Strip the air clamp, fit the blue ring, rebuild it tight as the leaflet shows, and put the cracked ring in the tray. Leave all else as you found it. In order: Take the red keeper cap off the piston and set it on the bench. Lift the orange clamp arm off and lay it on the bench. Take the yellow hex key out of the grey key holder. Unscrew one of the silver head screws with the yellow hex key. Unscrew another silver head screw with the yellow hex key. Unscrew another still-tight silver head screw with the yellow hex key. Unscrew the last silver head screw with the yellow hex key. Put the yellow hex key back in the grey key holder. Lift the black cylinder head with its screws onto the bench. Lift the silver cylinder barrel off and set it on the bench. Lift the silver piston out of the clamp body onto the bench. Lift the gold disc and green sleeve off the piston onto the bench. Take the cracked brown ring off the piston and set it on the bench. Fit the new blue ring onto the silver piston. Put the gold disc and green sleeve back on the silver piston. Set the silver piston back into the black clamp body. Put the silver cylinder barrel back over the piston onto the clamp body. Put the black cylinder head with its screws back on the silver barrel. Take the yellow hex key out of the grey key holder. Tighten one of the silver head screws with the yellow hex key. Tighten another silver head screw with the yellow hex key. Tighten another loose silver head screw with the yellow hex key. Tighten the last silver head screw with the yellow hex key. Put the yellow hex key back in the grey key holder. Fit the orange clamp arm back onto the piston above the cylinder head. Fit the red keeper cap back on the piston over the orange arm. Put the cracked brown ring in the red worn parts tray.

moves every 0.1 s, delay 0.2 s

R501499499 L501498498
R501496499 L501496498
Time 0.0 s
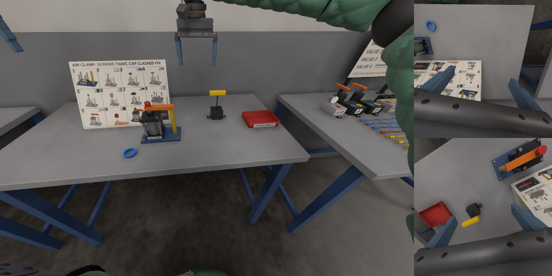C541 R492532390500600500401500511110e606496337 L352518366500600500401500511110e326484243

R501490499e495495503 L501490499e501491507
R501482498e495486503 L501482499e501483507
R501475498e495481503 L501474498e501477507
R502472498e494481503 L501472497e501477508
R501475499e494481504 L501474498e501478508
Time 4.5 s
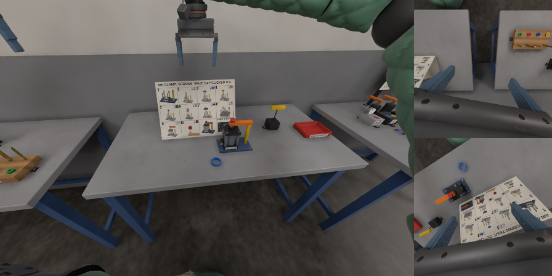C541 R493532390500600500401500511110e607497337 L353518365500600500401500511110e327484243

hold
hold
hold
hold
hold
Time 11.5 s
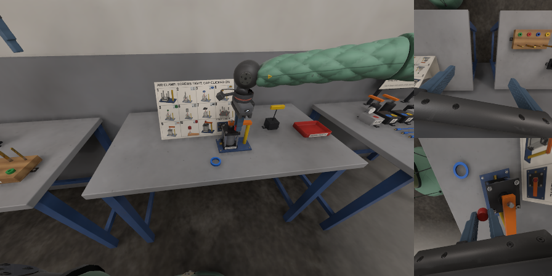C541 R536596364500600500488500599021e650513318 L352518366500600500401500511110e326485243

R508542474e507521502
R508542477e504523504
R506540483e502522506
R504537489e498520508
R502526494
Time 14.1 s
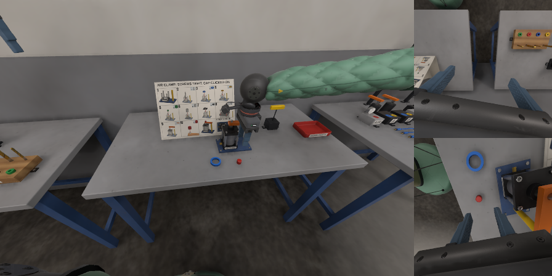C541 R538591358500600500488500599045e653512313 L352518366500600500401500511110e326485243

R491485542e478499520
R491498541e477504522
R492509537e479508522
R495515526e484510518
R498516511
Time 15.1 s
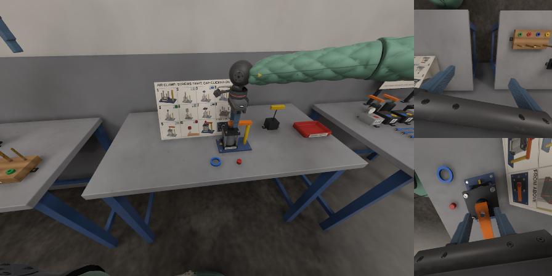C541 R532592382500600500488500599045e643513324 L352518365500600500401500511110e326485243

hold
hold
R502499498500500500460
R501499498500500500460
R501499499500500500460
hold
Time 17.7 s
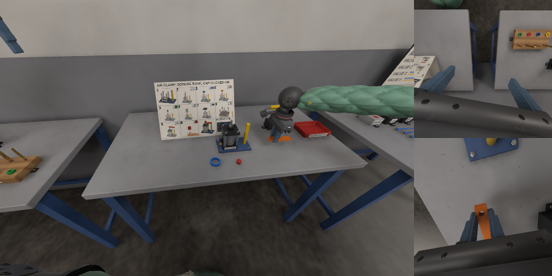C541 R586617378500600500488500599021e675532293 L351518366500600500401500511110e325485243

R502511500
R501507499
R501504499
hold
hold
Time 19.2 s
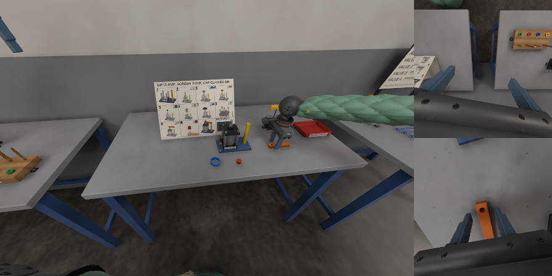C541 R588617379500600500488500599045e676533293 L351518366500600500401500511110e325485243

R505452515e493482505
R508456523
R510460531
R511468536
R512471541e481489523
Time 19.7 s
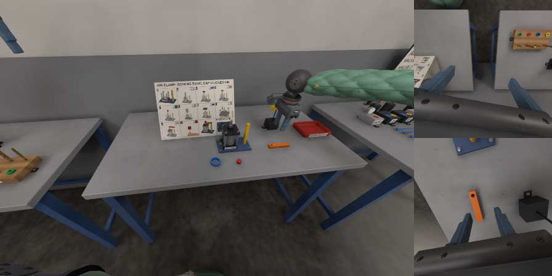C541 R591597389499600500488500599045e673525294 L351518366500600500401500511110e325485243

R513477543500499499500
R513479545
R513483544
R513487542e477498527
R510497531
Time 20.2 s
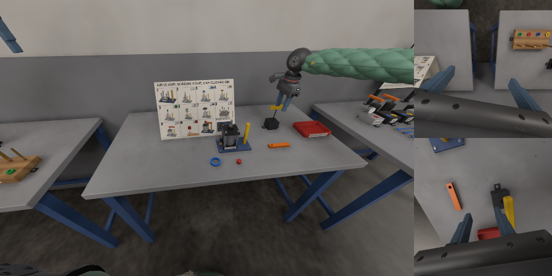C541 R598585413500600499487501599045e664521305 L351518366500600500401500511110e325485243

R507505521
R504506509
R502501502
hold
hold
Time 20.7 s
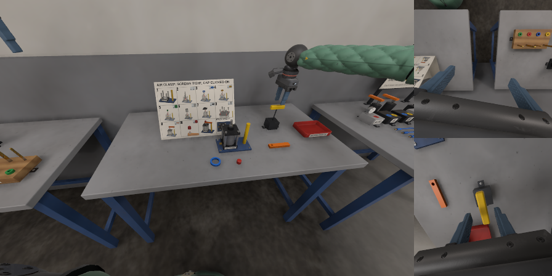C541 R600585423500600500487500599045e659521310 L351518365500600500401500511110e325485242

R501508499501501500500
R501519499501502500500
R501534499
R501542499e497517509
R501541499
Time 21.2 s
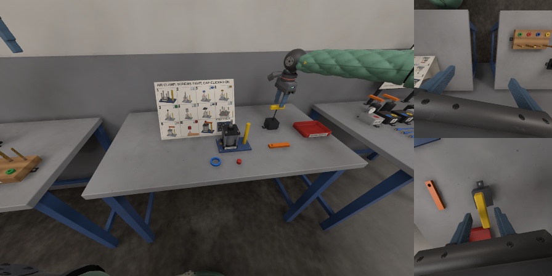C541 R600593423500600501489499599045e660524311 L351518366500600500401500511110e325485243

R500531498
R500518498
R501508499
R501502499
hold
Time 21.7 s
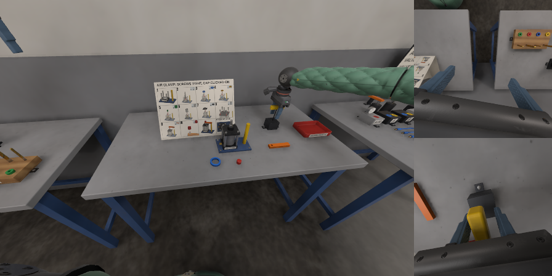C541 R600608423500600501489499599045e660530312 L351518365500600500401500511110e325485242

hold
R501499499500500500460
R501499499500500500460
R501499499500500500460
R501498499500500501467
hold
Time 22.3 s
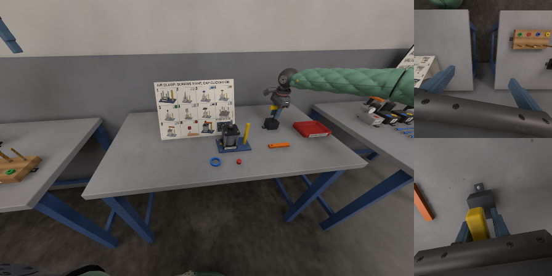C541 R600608423500600500489500599018e660530313 L351518365500600500401500511110e325485243

R501498499500500500500
hold
R501496499
R501492499
R501484499
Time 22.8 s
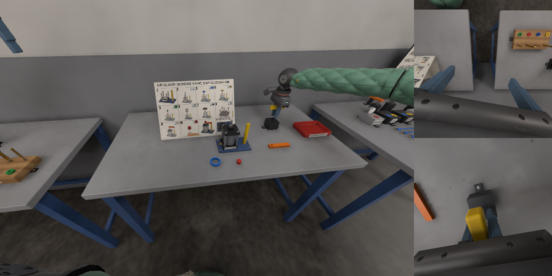C541 R600608423500600500489500599017e660530313 L351518365500600500401500511110e325485243

R501477498
R501469498
R500466498e493487504
R500469499
R501477499
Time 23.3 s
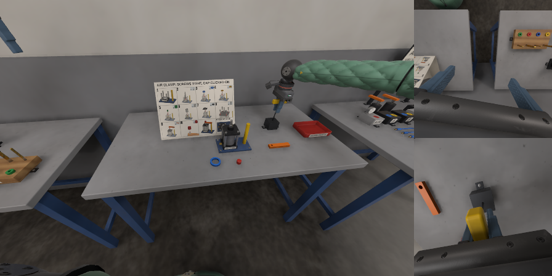C541 R600595423500600501489499599017e660525311 L351518365500600500401500511110e325485242

R502487499
hold
hold
hold
R492497494500512500500
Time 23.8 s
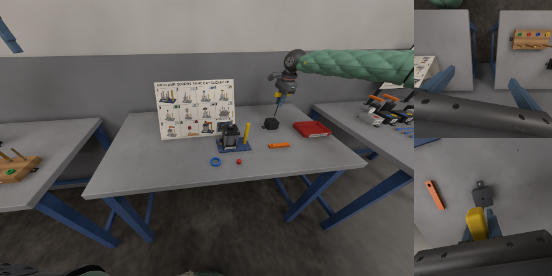C541 R601590423500600500489500599017e660523311 L351518365500600500401500511110e325485243

R483496490500526500500
R476494486500537500500e491491506
R472494483500545501500e490488506
R469493482500548501500e489486506
R470494482500548500500
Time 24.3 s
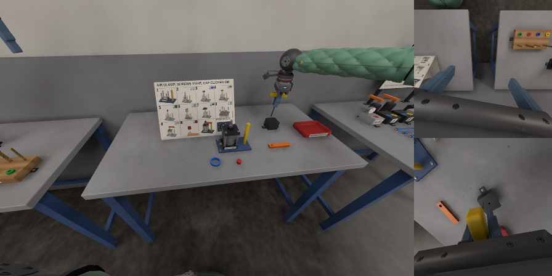C541 R591588418500600500538500592017e658518311 L351518365500600500401500511110e325485243

R469493482500550500500
R469494482500550500500e486486508
R469493482500549501500e485483508
R468493482500550501500e484483508
R470493482500549500500e483483508
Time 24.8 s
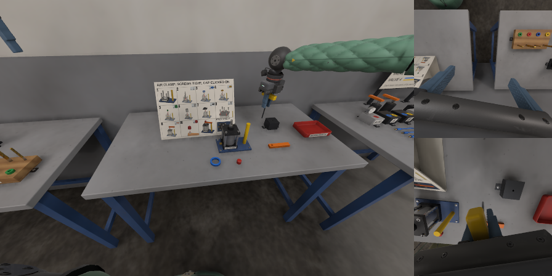C541 R574586409500600500596500527017e654509312 L351518365500600500401500511110e325485243

R469494482499550500500e481483509
R469493482500549501500e480481508
R469493482500550500500e478479508
R469493482500550500500e476478508
R469493482500550500500e474477508
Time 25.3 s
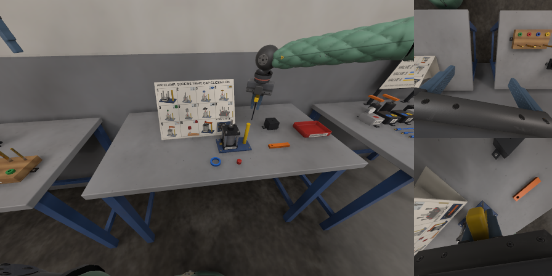C541 R557583400500600500581500442017e646498313 L351518365500600500401500511110e325485243

R470494482500549501500e474478507
R469493482500550501500e471476506
R471493483500547501500e471477506
R477494486499537500500e475482506
R485496490500524500500e481488505
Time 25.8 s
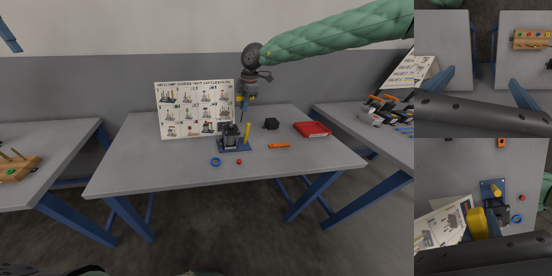C541 R539580391500600500498500400017e633484314 L352518365500600500401500511110e326485243

R495498495500512500500
hold
hold
hold
R500500499500510501500
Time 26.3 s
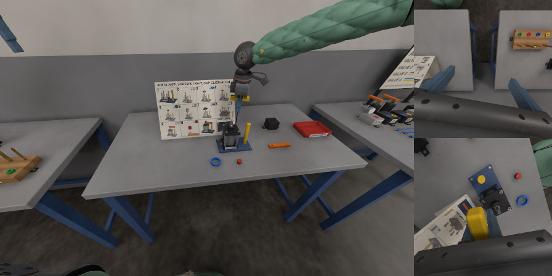C541 R537579390500600500482500402017e629480314 L352518366500600500401500511110e326484243

R499502499500518501500
R500504499500514500500
R501505499500502500500
R501503499500482500500
R501502498500464500500
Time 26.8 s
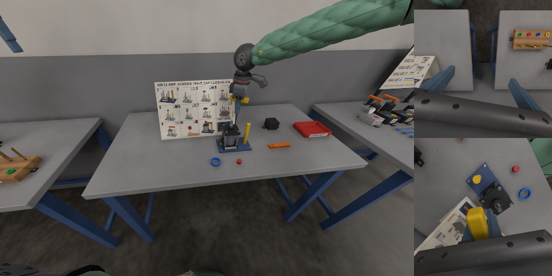C541 R537581390500600500467500406017e628479314 L352518366500600500401500511110e326484243

R502502499500456501500
R502502499500454501500e509523511
R501501499500454500500
R501500499501453500500
R501500499501454500500
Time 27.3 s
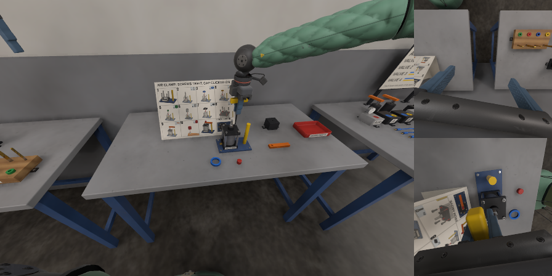C541 R536582390500600500540500408017e634488317 L352518366500600500401500511110e326485243

R501500499501456500500e503518509
R501500499500473500500
R501500499500489500500
hold
hold
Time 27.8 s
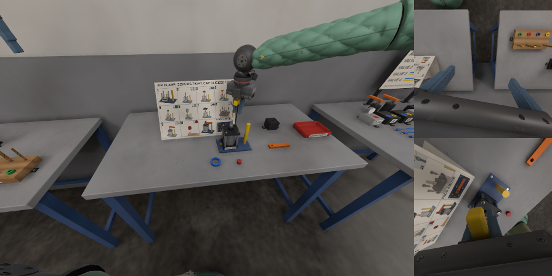C541 R536582390500600500584500445017e637494319 L352518366500600500401500511110e326485243

R501500499501476500500
R501500499501453501500
R501500499500442501500e505522508
R501499499500442501500
R500499499501443500500
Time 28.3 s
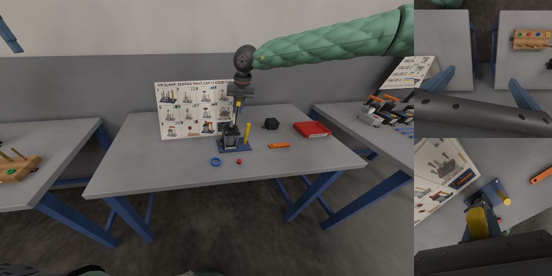C541 R537582390500600500600500497017e639500320 L352518366500600500401500511110e326484243

R500499499501443501500e503519508
R500499499500441501500
R500500499500441501500
R500500498500443501500e502519507
R500499498500442501500
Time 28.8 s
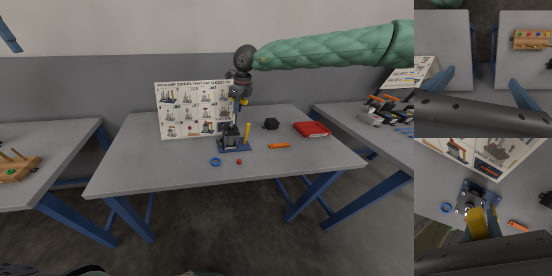C541 R536582390501600500553500585017e642509322 L352518365500600500401500511110e326485243

R500499498500442501500e501517506
R500499498500442501500
R500499498499441501500e500517507
R500499498499441501500 L501498498
R501499498499442501500e500516506
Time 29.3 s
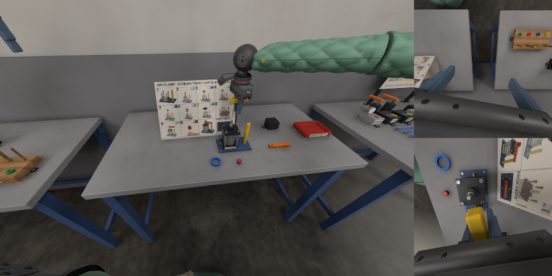C541 R536581390501600501451500587017e644516323 L352518365500600500401500511110e326485243

R501499498499442501500
R500499498500444500500e498514506
R500499498500444500500
R501499498499444500500e498513506
R501499498499445500500
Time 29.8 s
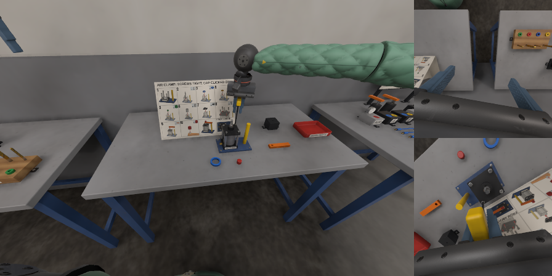C541 R536581390500600501400500490017e646522325 L352518365500600500401500511110e326485243

R501499498500448500500e498511505
R501496498500476500500
R501493498499513500500
R501492498499538500500
R500495498500550500500e494490502
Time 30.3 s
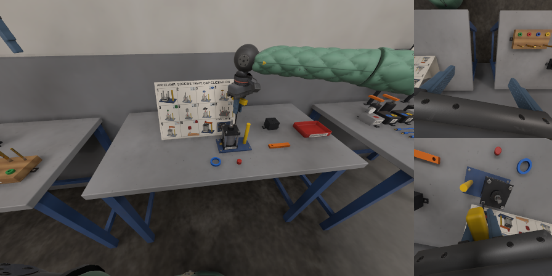C541 R536581389500600500414500449017e646525325 L352518365500600500401500511110e325485242

R500498499500554500500e494488501
R501498499500555500500
R501499499500555500500e495491501
R501498499500556501500
R501498499500556501500e494490501
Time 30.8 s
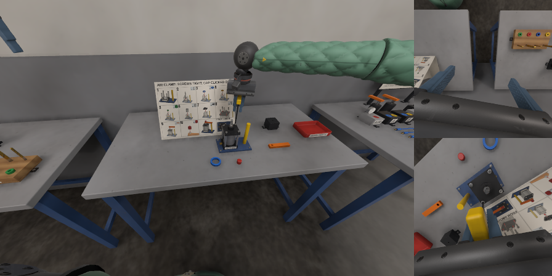C541 R536580389500600500409500542017e645519324 L352518365500600500401500511110e326485243

R501498499500555500500
R501499499500556500500e493488501
R501498499500555500500
R501498499500556500500
R501499499500555500500e492488501
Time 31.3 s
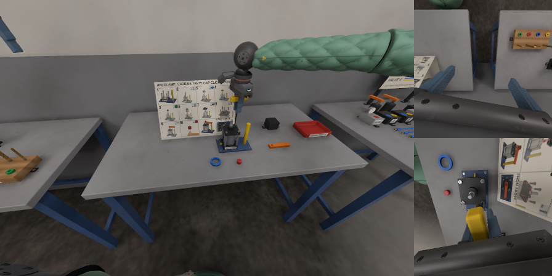C541 R536580389500600500490500599017e644512322 L352518365500600500401500511110e326485243

R502499499500556500500
R501498499501557500500
R501498499501557500500e491485500
R501498498500557500500
R500497498500558500500e489484500
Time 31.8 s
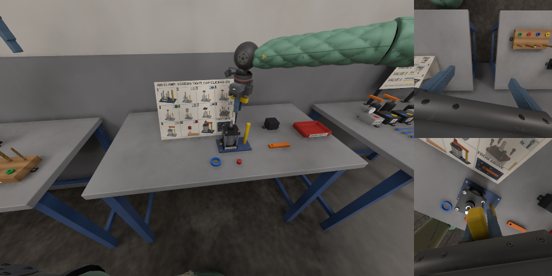C541 R537580390500600500586500551017e641504321 L352518365500600500401500511110e326485243

R501499499500558500500
R501499499500558500500e488483500
R502498499500559500500
R501498499500558500500e486481499
R501498499500559500500
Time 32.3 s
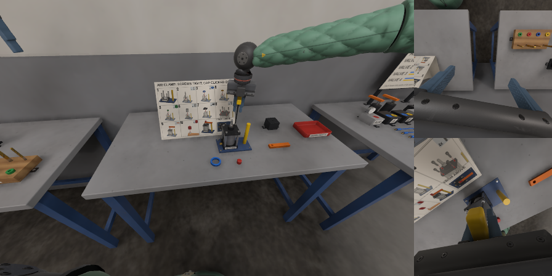C541 R537580389500600500586500450017e637495318 L352518365500600500401500511110e326485243

R501498499500558500500
R501498499500556500500e484481499
R501498498500542500500
R501499498500527500500
R501503499500514500500
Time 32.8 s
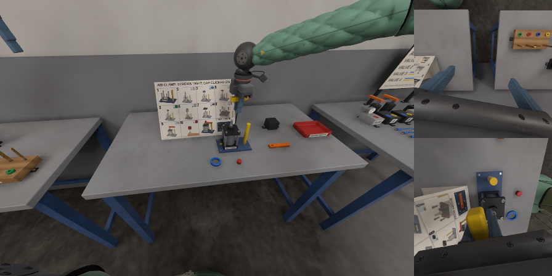C541 R537580390500600500517500401017e632484315 L352518365500600500401500511110e326485243

R501506499
R501504499
hold
hold
R501500498500476500500
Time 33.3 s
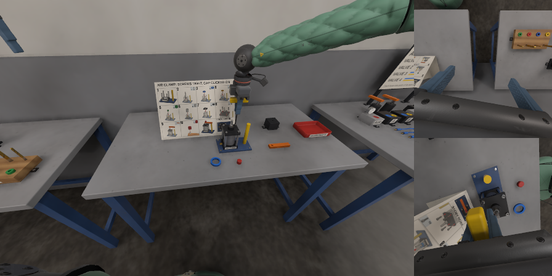C541 R537581390500600500504500400017e631483315 L352518365500600500401500511110e326485243

R501500498500452500500e507521510
R501500499500442500500
R501500499500441500500
R501500499500440500500e508526511
R501500499500442500500
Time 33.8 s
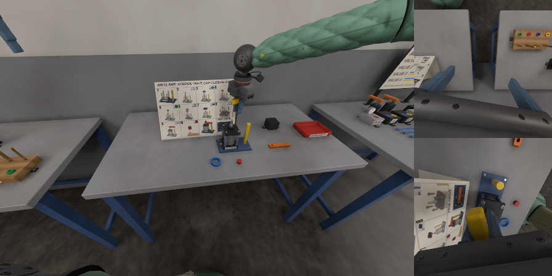C541 R537581390500600500572500431017e636491318 L352518366500600500401500511110e326484243

R501500499500440501500
R501500499500441501500e505523509
R501500499500441501500
R501500498500441500500e503520509
R501500499500441501500
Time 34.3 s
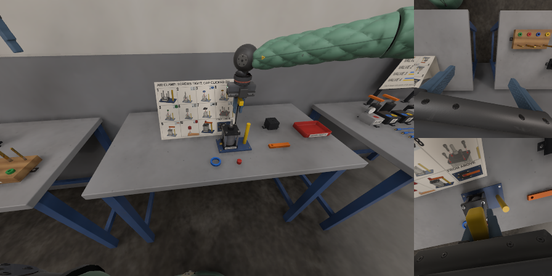C541 R536581390500600500596500530017e640502320 L352518365500600500401500511110e326484243

R501500499500442501500e502520508
R501500499500441501500
R500500498500443500500e500518508
R500500498500443500500
R501500498500442500500e500517507
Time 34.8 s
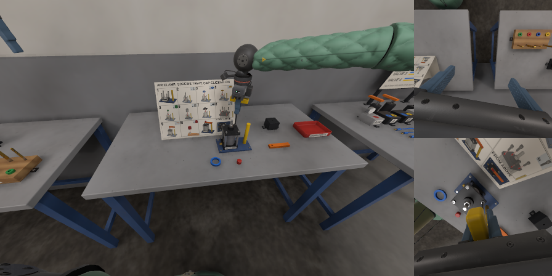C541 R537581390500600501522499598017e643510322 L352518365500600500401500511110e326485243

R501500499499443501500
R501500499499443501500e499516507
R501500498499444500500
R501500498500443500500
R501500498500443500500e499515506
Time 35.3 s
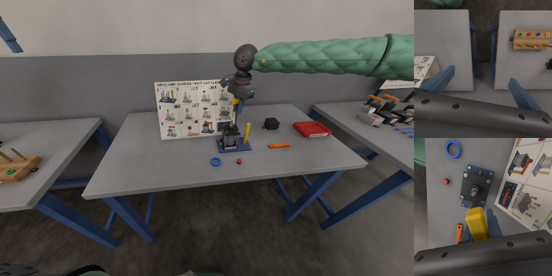C541 R537581390500600501421500561017e645517324 L352518365500600500401500511110e326485243

R501500499499444500500
R501500499499443500500
R501500498499444500500e497512506
R501500498500445500500
R501498498500455500500
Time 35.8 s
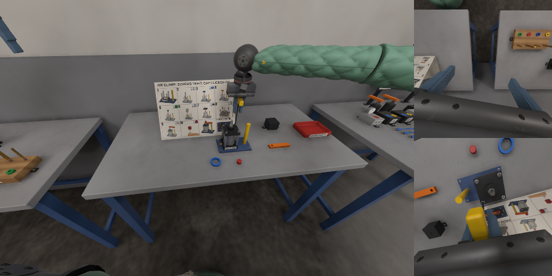C541 R536581390500600500407500464017e646523325 L352518365500600500401500511110e326485243

R501495498500489500500
R501492498499523500500e494493503
R501492498499544500500e493488502
R501496499500553500500e494491502
R501499499500556500500e494492502
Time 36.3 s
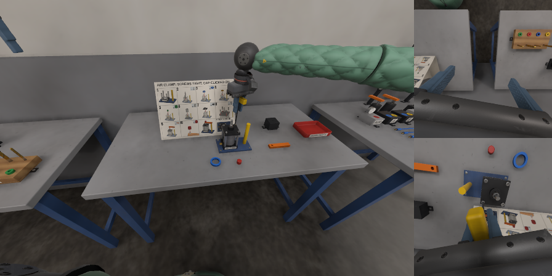C541 R536580389500600500405500470017e646522325 L352518365500600500401500511110e325485242

R501498499500556500500
R501498499500556500500e494490501
R501499499500555500500
R501498499501556500500e494489501
R501498498501557500500
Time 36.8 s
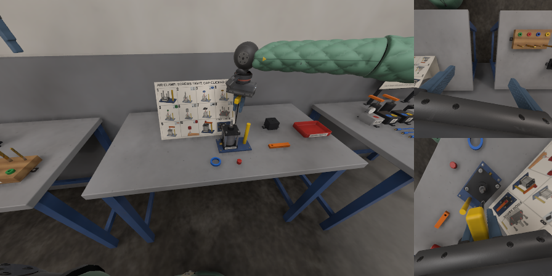C541 R536579389500600500425500566017e644516323 L352518365500600500401500511110e326484243

R501498498500555501500e493489501
R501499499500556501500
R501498499500556500500
R501498499500555500500e492487501
R501499499500556500500
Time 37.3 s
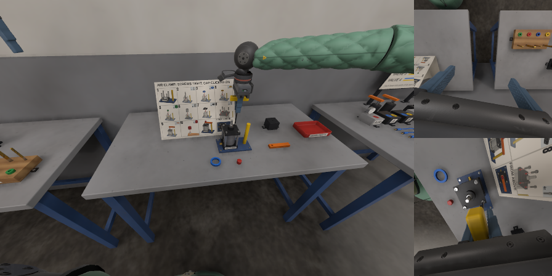C541 R536579389500600500527500596017e643510322 L352518365500600500401500511110e326485243

R500498499501557500500e490484500
R501499498500557500500
R500497499500558500500e490484500
R501498499500559500500
R501498499500559500500e488482499
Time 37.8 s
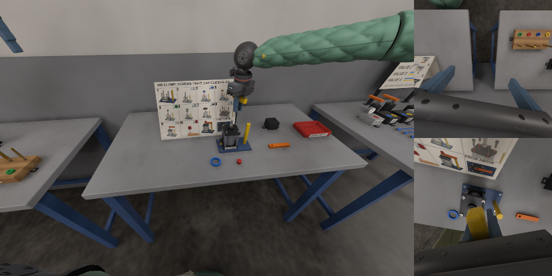C541 R536580390500600500597500524017e640501320 L352518365500600500401500511110e326485243

R501499498500559500500
R501498499500557500500
R501498499500558500500e485481499
R501499499500558500500
R501498499500558500500
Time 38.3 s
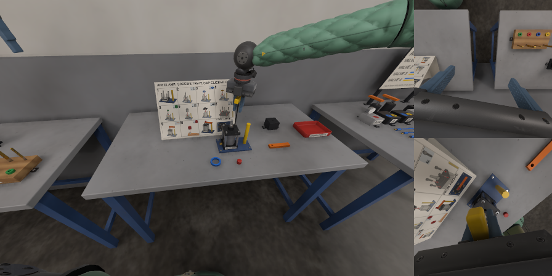C541 R536580390500600500575500433017e635490317 L352518365500600500401500511110e326485243

R501498499500551500500
R501498499500537500500e485486501
R501500499500522500500
R501504499
R501505499500502500500
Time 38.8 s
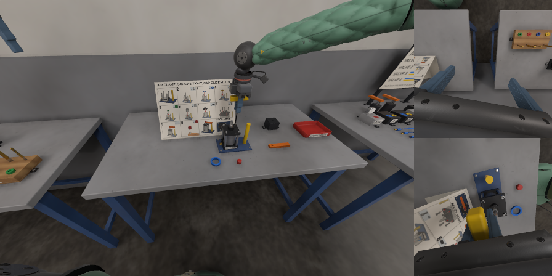C541 R536580390500600500506500400017e630481315 L352518365500600500401500511110e326485243

R501503499
R501500498
hold
hold
R501500499500476500500
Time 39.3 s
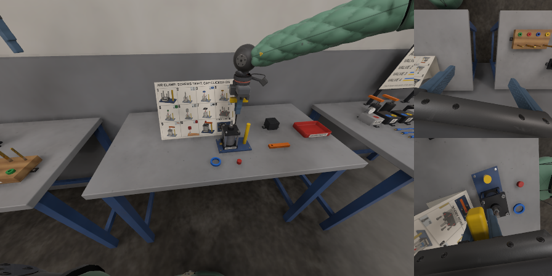C541 R536581390500600500504500400017e630482315 L352518366500600500401500511110e326485243

R501500499500452500500
R501500499500442500500e511527512
R501500499500441501500
R501500498500442501500e508525510
R501500498500441500500
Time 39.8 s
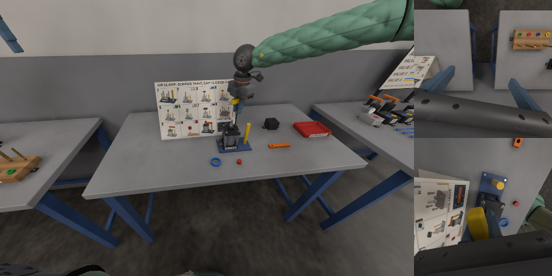C541 R536581390500600500572500431017e635491318 L352518366500600500401500511110e326485243

R501500498500440500500
R501500499500442501500e505522509
R501500499500441501500
R501500498500441501500
R501500499500440500500e503522509
